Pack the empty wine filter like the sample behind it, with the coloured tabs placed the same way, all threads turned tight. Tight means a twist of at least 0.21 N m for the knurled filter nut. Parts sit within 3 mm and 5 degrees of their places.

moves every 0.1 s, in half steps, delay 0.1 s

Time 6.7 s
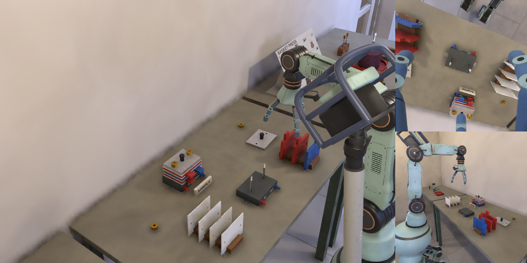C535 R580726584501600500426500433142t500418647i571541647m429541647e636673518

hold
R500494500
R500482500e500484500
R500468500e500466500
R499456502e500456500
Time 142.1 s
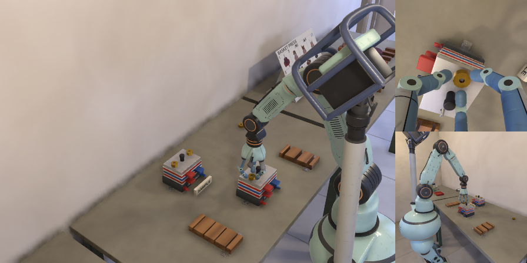C535 R551786582500600500414500551032t500476647i521512647m479512646e595657545

R500500500500382500500
R499500501500382500500
R499500501501382499500
R500500500501382499500
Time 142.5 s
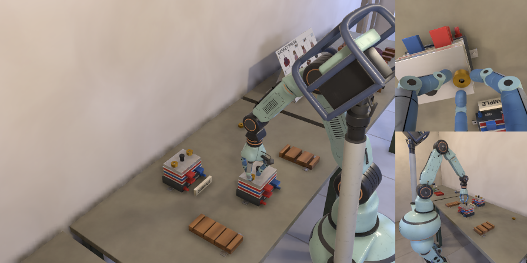C535 R550786582500600500406500466032t500476647i521512647m479512646e594657546

R500500500500382500500
R499500501500382500500
R499500501501382499500
R500502500501382499500
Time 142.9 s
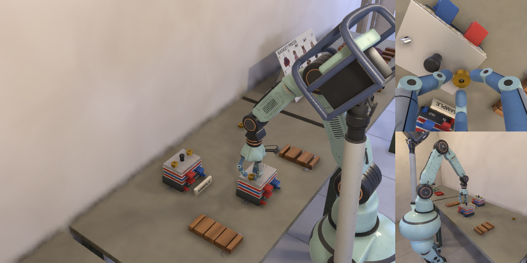C535 R550786582500600500468500405032t500476647i521512647m479512646e594657546

R500504500500382500500
R500504500500382500500
R499504501501390501500
R499502499501430501500
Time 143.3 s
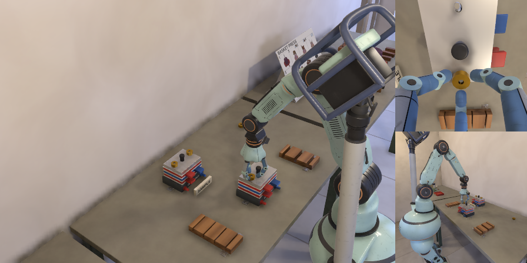C535 R550786582500600500543500410032t500476647i521512647m479512646e594657546

R500502500500474500500
R500500500
hold
Rt500506500i495497500m504498500
R500500500500504500500
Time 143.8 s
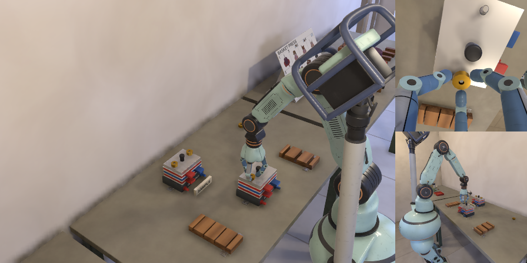C535 R550787582500600500561500421032t500476647i521512647m479512646e594657546

R500500500500514500500t500506500i495497500m504498500
R500500500500554500500t500501500i499500500m502499500
R503500500500596500500t500504498i495497497m504497498
R503502500500614500500t500507496i490496495m508495496
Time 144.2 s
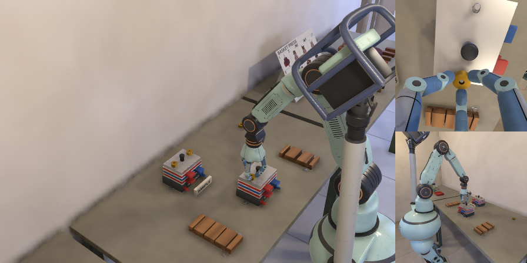C535 R550787582500600500545500411024t500480648i518509648m482511647e594657546

R500502500500616500500t500509496i487495494m511492494
R500500500499618501500
R500500500499618501500
R500500500499620501500t500505498i491498496m507494496
